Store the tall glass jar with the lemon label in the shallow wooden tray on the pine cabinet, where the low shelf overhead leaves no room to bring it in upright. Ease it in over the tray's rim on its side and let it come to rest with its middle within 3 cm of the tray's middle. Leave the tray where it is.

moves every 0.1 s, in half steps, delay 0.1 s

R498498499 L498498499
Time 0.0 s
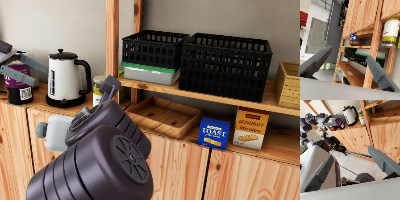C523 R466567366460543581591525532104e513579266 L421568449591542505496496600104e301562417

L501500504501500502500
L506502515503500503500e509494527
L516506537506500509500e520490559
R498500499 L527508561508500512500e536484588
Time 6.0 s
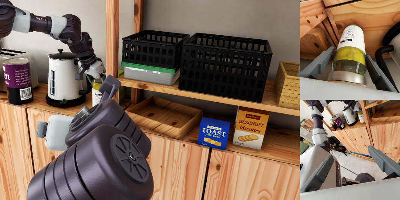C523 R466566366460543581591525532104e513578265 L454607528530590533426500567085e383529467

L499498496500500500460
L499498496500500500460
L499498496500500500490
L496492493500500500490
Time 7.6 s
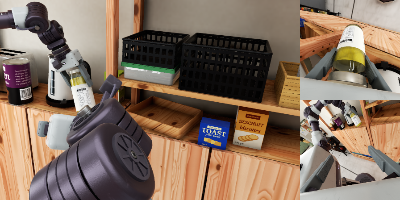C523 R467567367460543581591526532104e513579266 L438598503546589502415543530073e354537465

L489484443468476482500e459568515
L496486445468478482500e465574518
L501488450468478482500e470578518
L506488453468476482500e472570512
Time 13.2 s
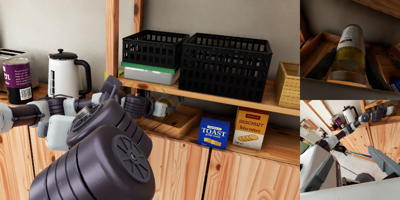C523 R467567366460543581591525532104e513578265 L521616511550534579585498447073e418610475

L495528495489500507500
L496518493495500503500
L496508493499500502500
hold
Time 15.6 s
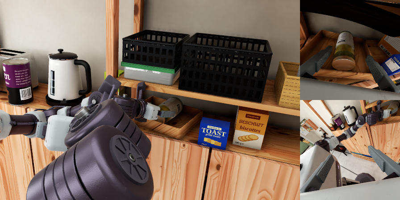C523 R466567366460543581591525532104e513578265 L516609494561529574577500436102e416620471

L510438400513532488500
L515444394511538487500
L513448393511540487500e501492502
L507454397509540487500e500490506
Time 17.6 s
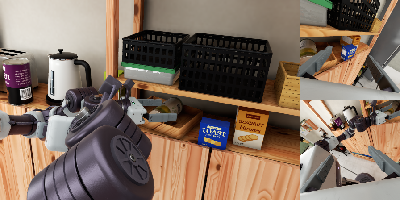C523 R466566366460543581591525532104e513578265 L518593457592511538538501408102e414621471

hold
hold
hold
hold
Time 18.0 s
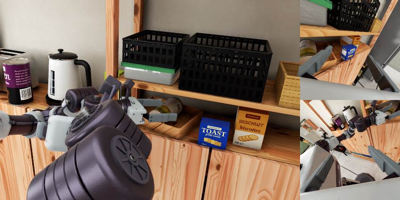C523 R466566366460543581591525532104e513578265 L518593457592511538538501408102e414621471

hold
hold
hold
hold
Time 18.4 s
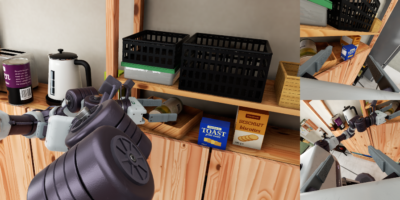C523 R466566366460543581591525532104e513578265 L518593457592511538538501408102e414621471

hold
hold
hold
hold
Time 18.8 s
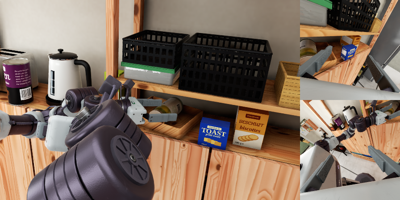C523 R466566366460543581591525532104e513578265 L518593457592511538538501408102e414621471

done
